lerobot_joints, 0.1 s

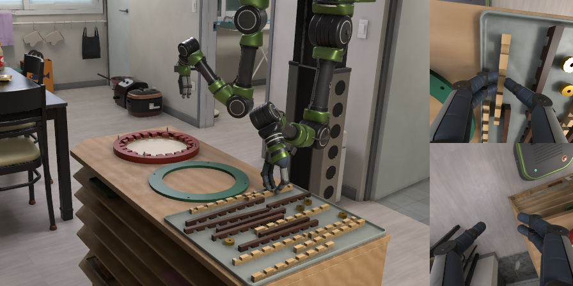R joints 56 -1 141 -31 -108 -148, 219 -520 968, 0 0 -100, 27 96 0, 54, tips 0 -36 145, 12 35 147, -12 35 147. L joints 13 2 116 -40 -104 -119, 444 376 866, 0 0 -100, 1 100 0, 7, tips 0 12 145, 12 -12 147, -12 -12 147. Torso joints 591. Base. Camera 1504 1486 1527, -56 -76 -32, -81 58 3
{"right_j1.pos": 56.0, "right_j2.pos": -1.5, "right_j3.pos": 140.9, "right_j4.pos": -30.9, "right_j5.pos": -108.2, "right_j6.pos": -148.5, "right_grip.pos": 43, "right_thumb_x.pos": 0.0, "right_thumb_y.pos": -35.7, "right_thumb_z.pos": 145.4, "right_index_x.pos": 11.5, "right_index_y.pos": 35.3, "right_index_z.pos": 146.8, "right_middle_x.pos": -11.5, "right_middle_y.pos": 35.3, "right_middle_z.pos": 146.8, "left_j1.pos": 13.2, "left_j2.pos": 2.5, "left_j3.pos": 116.1, "left_j4.pos": -40.0, "left_j5.pos": -103.7, "left_j6.pos": -118.7, "left_grip.pos": 6, "left_thumb_x.pos": 0.0, "left_thumb_y.pos": 12.0, "left_thumb_z.pos": 144.7, "left_index_x.pos": 11.5, "left_index_y.pos": -12.0, "left_index_z.pos": 146.5, "left_middle_x.pos": -11.5, "left_middle_y.pos": -12.1, "left_middle_z.pos": 146.6, "t1.pos": 590.6, "forward.pos": 0.0, "left.pos": 0.0, "turn_left.pos": 0.0}

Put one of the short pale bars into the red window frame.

{"right_j1.pos": 56.0, "right_j2.pos": -1.5, "right_j3.pos": 140.9, "right_j4.pos": -30.9, "right_j5.pos": -108.2, "right_j6.pos": -148.4, "right_grip.pos": 42, "right_thumb_x.pos": 0.0, "right_thumb_y.pos": -35.6, "right_thumb_z.pos": 145.1, "right_index_x.pos": 11.5, "right_index_y.pos": 35.1, "right_index_z.pos": 146.1, "right_middle_x.pos": -11.5, "right_middle_y.pos": 35.1, "right_middle_z.pos": 146.1, "left_j1.pos": 13.0, "left_j2.pos": 3.7, "left_j3.pos": 118.8, "left_j4.pos": -40.7, "left_j5.pos": -106.4, "left_j6.pos": -120.8, "left_grip.pos": 0, "left_thumb_x.pos": 0.0, "left_thumb_y.pos": 1.5, "left_thumb_z.pos": 139.9, "left_index_x.pos": 11.5, "left_index_y.pos": -3.3, "left_index_z.pos": 143.0, "left_middle_x.pos": -11.5, "left_middle_y.pos": -3.3, "left_middle_z.pos": 143.0, "t1.pos": 590.6, "forward.pos": 0.0, "left.pos": 0.0, "turn_left.pos": 0.0}
